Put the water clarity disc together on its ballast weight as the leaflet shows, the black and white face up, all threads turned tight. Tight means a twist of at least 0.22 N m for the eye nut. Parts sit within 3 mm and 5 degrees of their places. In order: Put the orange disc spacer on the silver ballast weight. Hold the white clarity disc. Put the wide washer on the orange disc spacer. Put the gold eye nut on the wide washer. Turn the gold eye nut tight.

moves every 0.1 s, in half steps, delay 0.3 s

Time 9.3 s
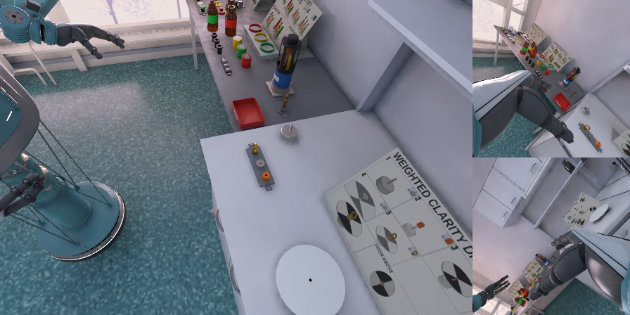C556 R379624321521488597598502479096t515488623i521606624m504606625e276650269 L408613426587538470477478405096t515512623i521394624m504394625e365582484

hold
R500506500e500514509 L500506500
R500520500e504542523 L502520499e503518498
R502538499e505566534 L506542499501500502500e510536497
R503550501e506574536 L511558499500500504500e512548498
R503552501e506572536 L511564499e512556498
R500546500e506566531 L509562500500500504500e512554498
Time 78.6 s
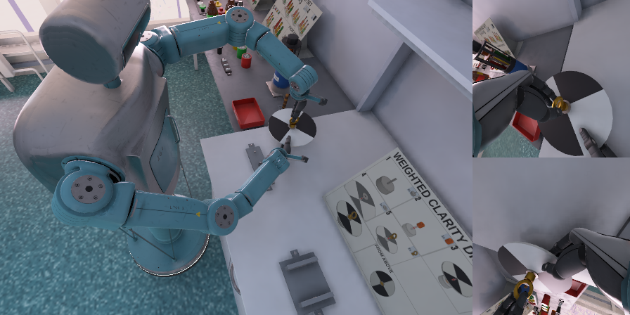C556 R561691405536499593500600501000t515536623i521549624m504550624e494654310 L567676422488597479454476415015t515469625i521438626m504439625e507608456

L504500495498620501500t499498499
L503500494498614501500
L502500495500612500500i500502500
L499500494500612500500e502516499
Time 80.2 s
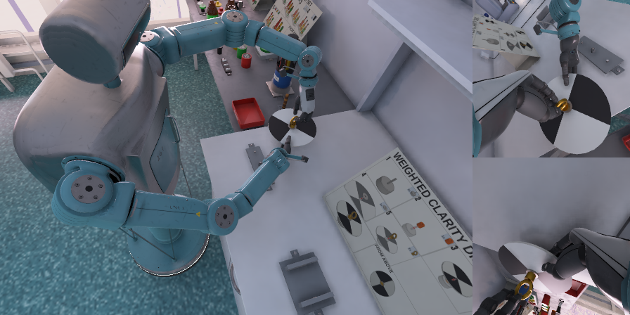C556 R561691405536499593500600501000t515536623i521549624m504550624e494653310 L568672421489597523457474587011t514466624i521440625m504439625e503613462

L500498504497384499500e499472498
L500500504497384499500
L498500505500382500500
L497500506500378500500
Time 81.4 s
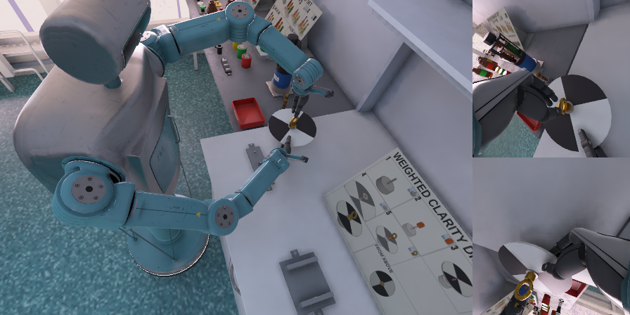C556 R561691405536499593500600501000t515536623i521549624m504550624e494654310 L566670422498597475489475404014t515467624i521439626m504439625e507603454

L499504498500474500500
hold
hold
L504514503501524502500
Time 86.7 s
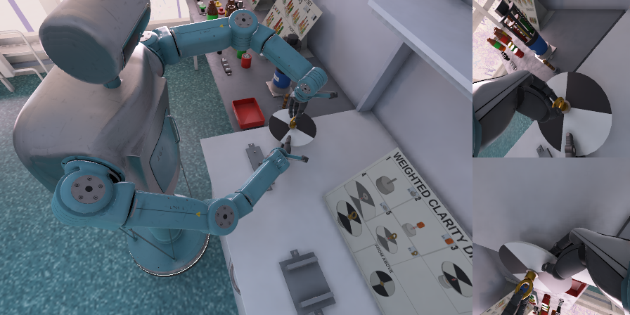C556 R561691405536499593500600501000t515536623i521549624m504550624e494653310 L567676422500597475501475403015t515468625i521437625m504439625e509606449

L505502497500618500500e475506546
L504502495500618500500
L504502495498612501500e481512531
L503502496497604499500i501502500
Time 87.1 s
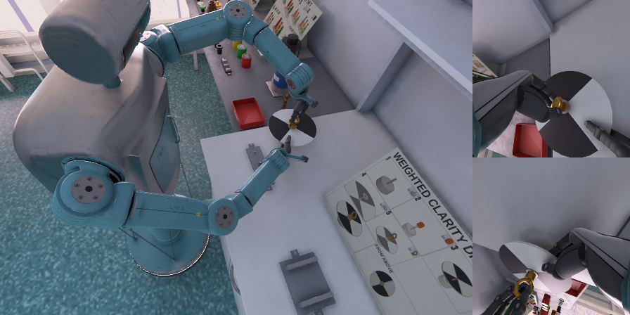C556 R561691405536499593500600501000t515536623i521549624m504550624e494653310 L567677422481597484428475436015t516468625i521438625m504439625e504604459

L503500496499588498500t498498499i501503500
L501502497500570500500
L501502497500558500500
L499500498500552500500t497496499e500508500
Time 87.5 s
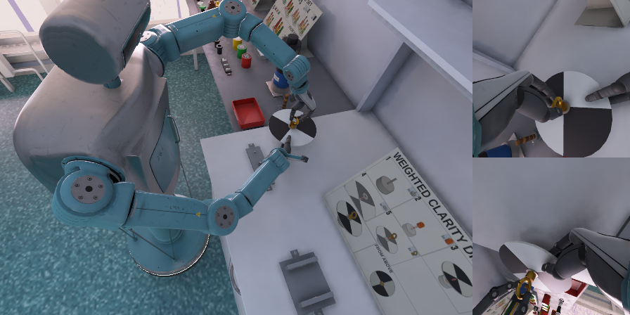C556 R561691405536499593500600501000t515536623i521549624m504550624e494653310 L568677421475597502404475508016t516469625i520438626m504439625e500607466

L499500498500548500500
L499502498500546500500t496495499i501503499
L499502498500548500500t495495498
Ri497477486m501491494 L499500498500548500500i501504498
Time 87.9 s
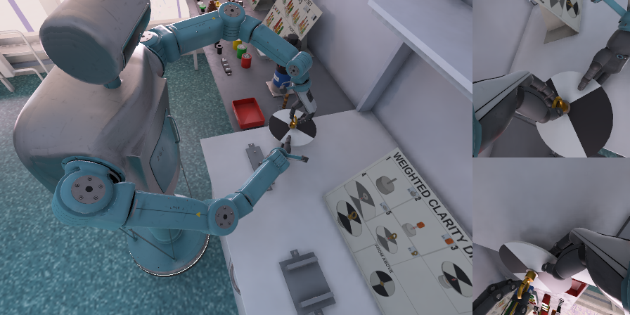C556 R561691405536499593500600501000t515535623i521549624m504550624e494654310 L568677421479597512417475550016t517470625i521438626m504439625e500610467

L499502498501548502500t494495498i500504498
Rm500490493 L499500498501548502500t493494498
Rm498488492 L499500498500548500500i500505498e513504482
L499500498500548500500t492494498
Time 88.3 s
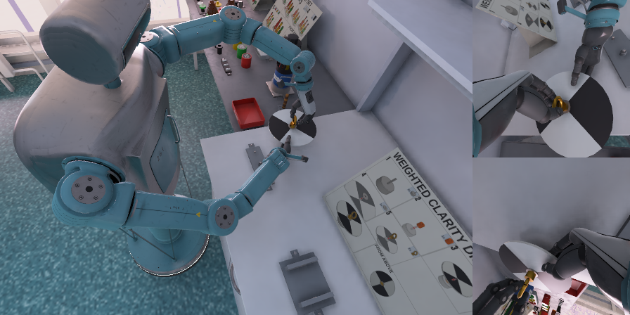C556 R561691405536499593500600501000t515535623i521549624m505550624e494654309 L568677421484597518438476574016t518469624i521437626m504439625e501612466

L499500498500548500500t491493498i501506499
Rm499489493 L497500499501548502500t490493498i501507499
L497500499501546502500t489493498i501508499
Ri497478487m500490494 L497502499501540502500i501509498
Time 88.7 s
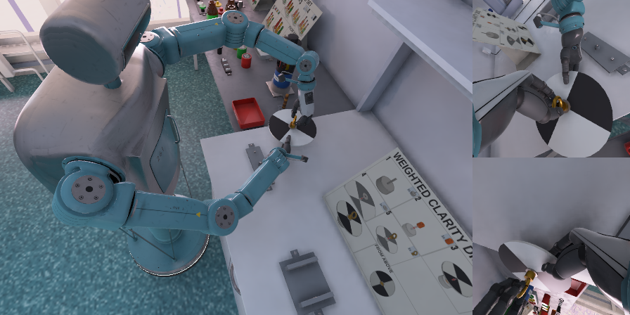C556 R561691405536499593500600501000t515535623i521549624m506549623e494654309 L568677421491597523466476591017t519469624i520436625m504439625e503614462

Rt505532484m501492496 L497502499500528500500t488492497
Rm502495497 Lt487492497i501510497
Lt486491497
Rm500491494 Li502511497
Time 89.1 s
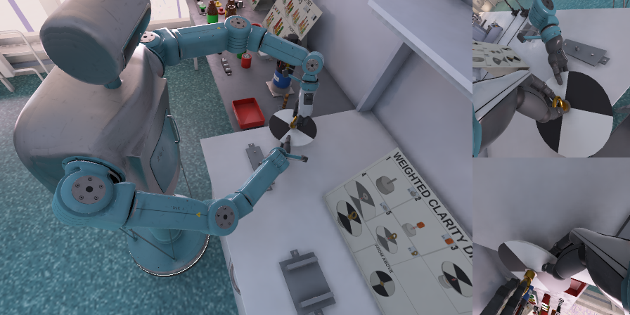C556 R561691405536499593500600501000t515535623i521549624m503549623e494654310 L568677421499597524494476597017t519469625i520436626m504439625e506616458

Lt485490496
Rm501492496 L498502501502494503500i502511497
Rm502496498 L499502503504460503500t484490495
Rt504523491i498484491m501497499 L498498505504428503500t484489495i501512496e481480536
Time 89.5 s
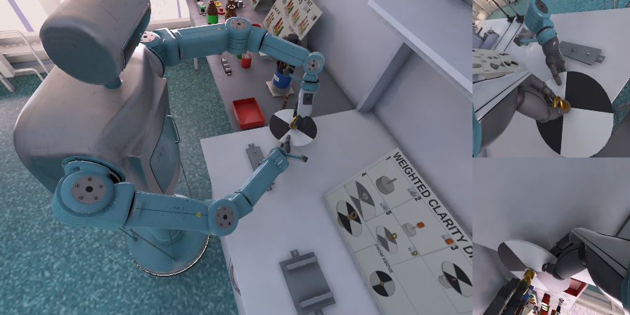C556 R561691405536499593500600501000t515535623i521549624m504550624e494654309 L568677420500597524499476597017t519470625i520436626m504439625e506616457

Rt501507498i499495498m499499499 L499488507503418501500
Rt500499500i500501500m499500499 L500476504500428500500t489494496i500508497m500496500
Rt500499500m499501499 L501470502497454499500t493502497i500502497m500491500
R502500499t500499500i500502500m499502500 L498470501495474496500t497506498i500498498m500491500
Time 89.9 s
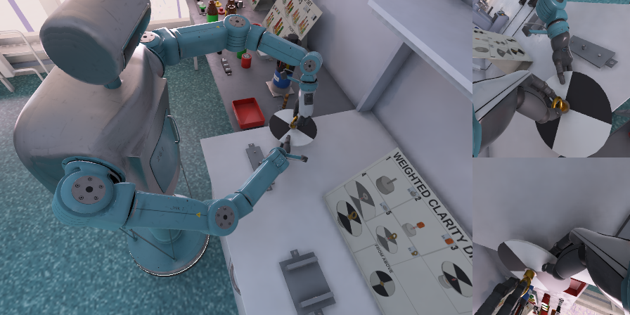C556 R561691405536499593500600501000t515535623i521549624m504550624e494654309 L568677421493597524473475593015t513468624i522438626m504439625e504615461

R500498500t501500499i500503500m499503500e507488496 L497470506492478491500t507511502i500494499
R500496500t501496500i500509501m499509501 L493462508490476487500t511510503i499491501
Rt501493500i500513501m500512501 L485460511488472482500t511507503i498492502m500499500
R499496498t501495501i500511501m501510502 L479460512487472477500e450476553
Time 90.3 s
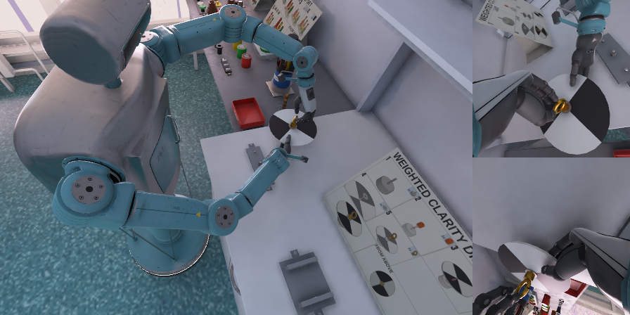C556 R561691405536499593500600501004t514531624i521550624m502551623e494654310 L568672421485597519441476577017t503467621i523440623m504431625e501610466

R498496497498500501500t500499500m502506501 L472466516491474475500e442482556
R497496490494500501500t500502501m502503501 L466470517493476474500
R493498479490500503500i500501500 L464476518493478474500
R488494470489500504500i500501500 L466474517492478473500
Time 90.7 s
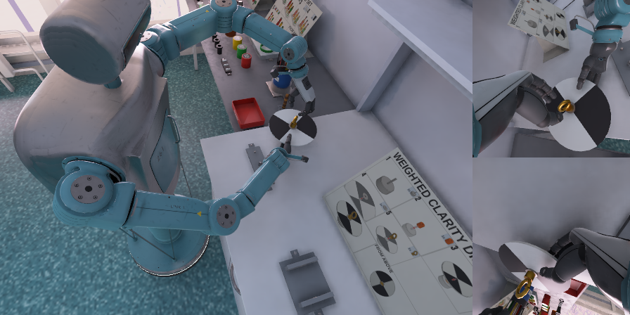C556 R561691404536499593500600501021t515526624i521562625m502563624e495652309 L565665423495599510425490565034t514478624i521430625m504429625e492606476

R485494460483500507500t500501500 L466474517493478474500
R481490453480500505500 L467474514493480474500
R480482447478498501500 L471478514492482477500
R478476444478496498500 L475482512494484481500
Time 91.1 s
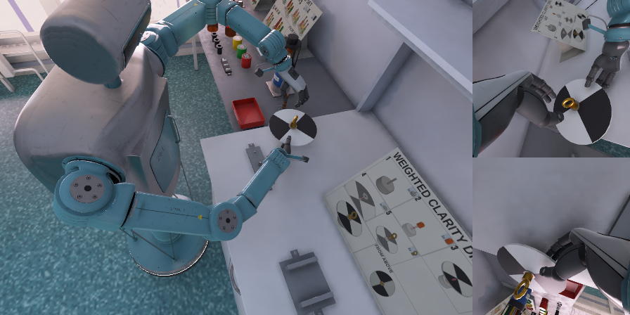C556 R560690401536506593498600495023t515528625i521565625m504565625e496650304 L559659427514599505415509551034t515478624i521429625m504429625e479606486

R477466442479494491500e497488442 L483488510497488486500
R478460441481494483500e487506443 L490494506498492492500
R480460444485494481500e483510450
R484464454488494484500e486504458 L500498500
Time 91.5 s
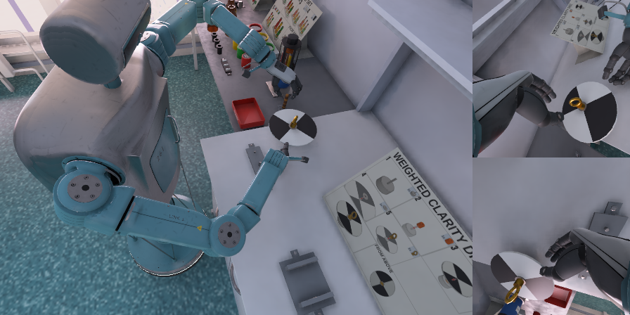C556 R556687390536520591497598479022t515528625i521565625m504565625e498646293 L553653429530595503412527539034t515478624i521429625m504429625e469609492

R487474468490496487500e491500471
R492484482493498492500e495500482
R498492492
hold
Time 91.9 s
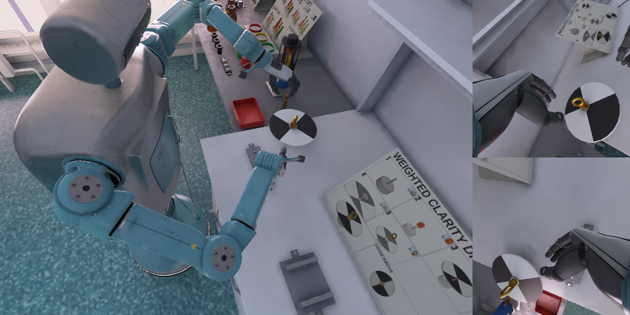C556 R551680378535527590509594468022t515528625i521565625m504565625e495646282 L552652430533594503411530535034t515478624i521429625m504429625e467610493

hold
hold
hold
hold
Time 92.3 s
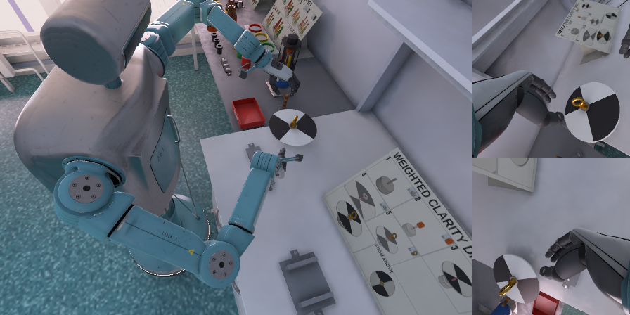C556 R550677375535528589513593465022t515528625i521565625m504565625e494646280 L552652430533594503411530535034t515478624i521429625m504429625e467610493

hold
hold
hold
hold
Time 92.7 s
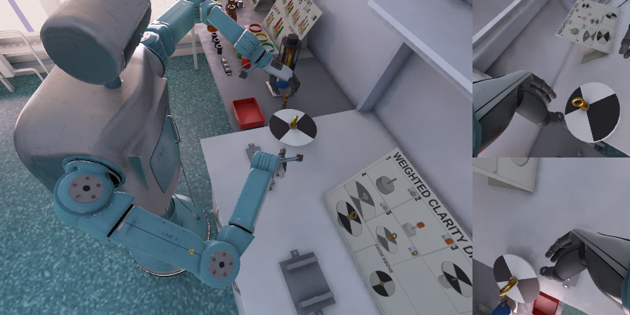C556 R550677376535528589513593465022t515528625i521565625m504565625e494646280 L552652430533594503411530535034t515478624i521429625m504429625e467610493

hold
hold
hold
hold
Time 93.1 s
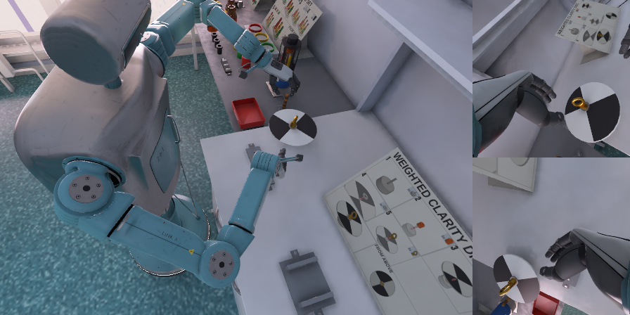C556 R550677376535528589513593465022t515528625i521565625m504565625e494646280 L552652430533594503411530535034t515478624i521429625m504429625e467610493

done
